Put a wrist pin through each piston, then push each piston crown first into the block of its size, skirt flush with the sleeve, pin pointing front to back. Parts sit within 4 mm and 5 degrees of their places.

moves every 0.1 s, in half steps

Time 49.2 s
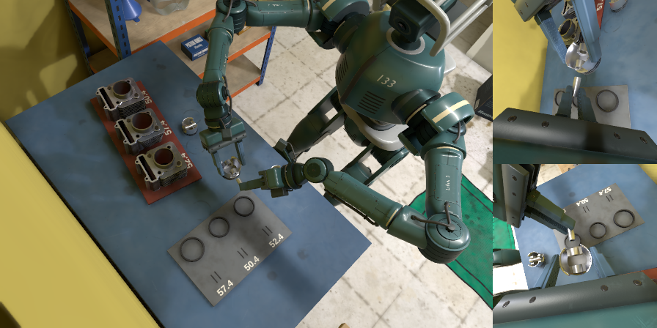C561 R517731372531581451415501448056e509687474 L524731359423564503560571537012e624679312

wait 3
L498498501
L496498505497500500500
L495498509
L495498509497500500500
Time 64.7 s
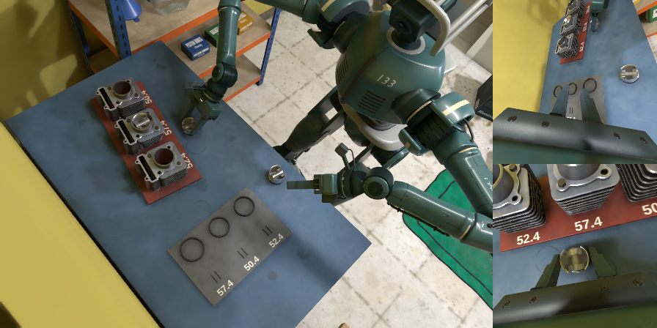C561 R482761425452582468445500583050e514690513 L554717357420557519560571537023e663677311

R500500500500500500460
R500500500500500500490
R500500500500500500490
R500498500500500500490
R500486500
R496472501
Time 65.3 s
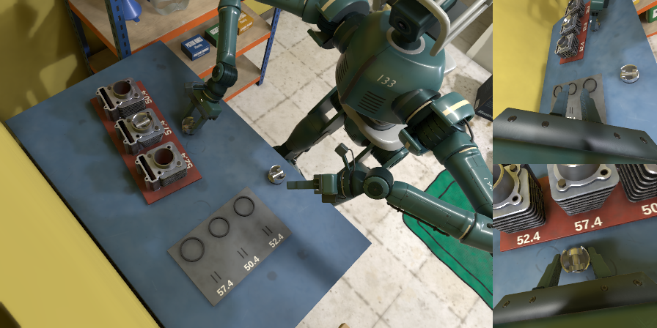C561 R482760425452582468445500583049e514689513 L554718356420558519560571537023e663677311

R483454508e503472513
R468442517
R448440527
R431450538
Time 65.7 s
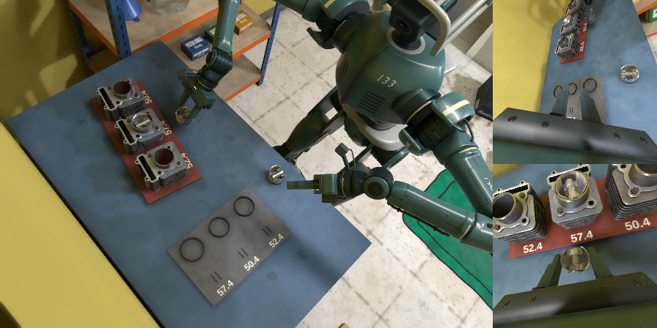C561 R475749428452582468445500583049e516684517 L554717356420557519560571537023e663677311

R422454543
R422456543
R420454541
R420456541
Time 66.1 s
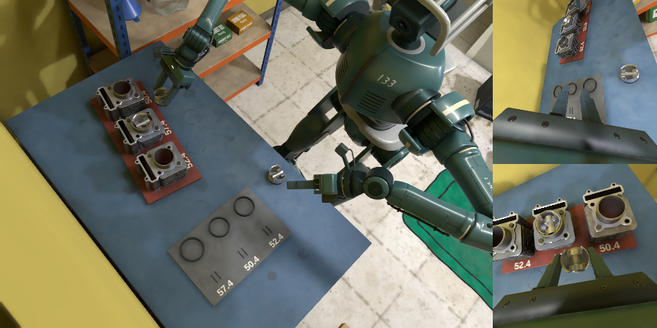C561 R458739438453582468445500583049e518682521 L554717357420557519560571537023e663677311

R419456542e502484499
R422458543
R428466538
R440480531
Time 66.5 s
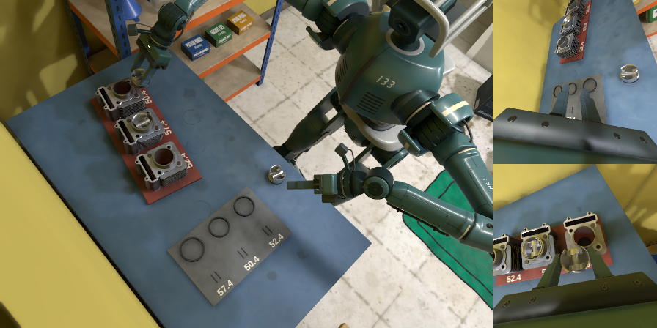C561 R441731447453582468445500583049e517679520 L554717357420558519560571537023e663677312

R465502520
R486516508500500503500
R497516502
hold
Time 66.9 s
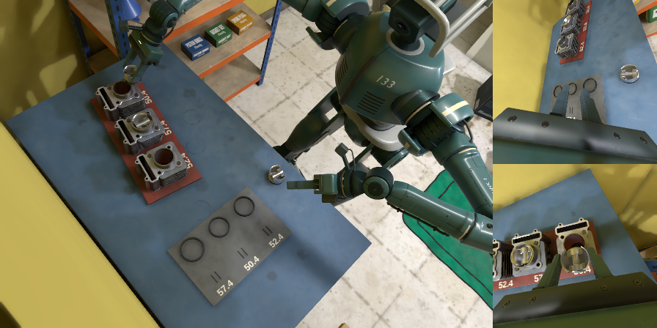C561 R436733449452582468445500583049e517680519 L554717357420558519560571537023e663677312

hold
hold
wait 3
R487500490
R473504481
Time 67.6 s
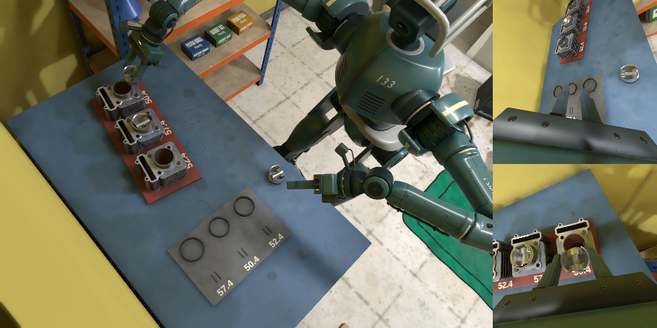C561 R435733449452582468445500583049e516681517 L554717357420557519560571537023e663677312

R464508472499498498500
R464512472
R475514481
R491518495
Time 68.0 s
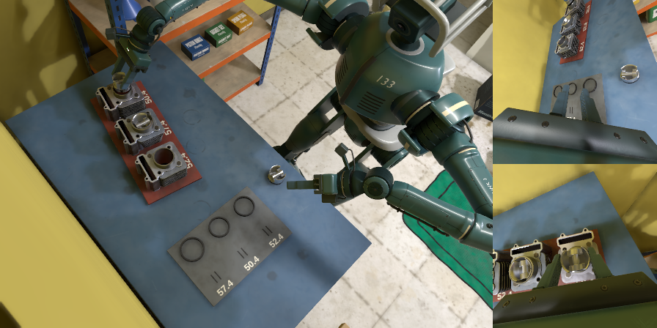C561 R429736443453582468444501583049e512682508 L554718356420558519560571537023e663677312

R498516501
R501518502
R500516500
R500516500
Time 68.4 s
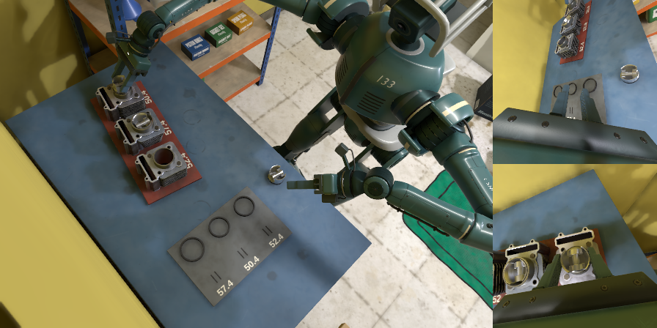C561 R428738443452582467444500583049e512684508 L554717357420557519560571537023e663677312

R500522500
R500526500
R500520500
R500508500500500500510
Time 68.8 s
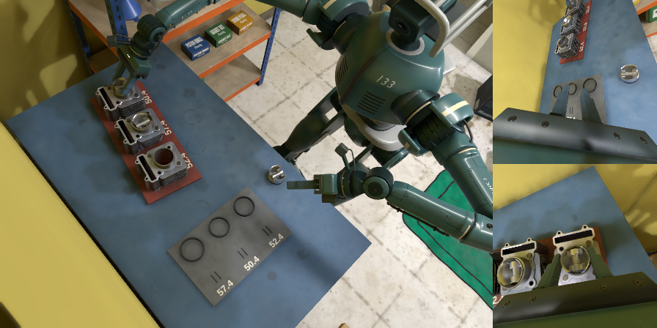C561 R428741443453582467444500583049e512685508 L554718357420557519560571537023e663677312

R500506500500500500508
hold
hold
R500504503
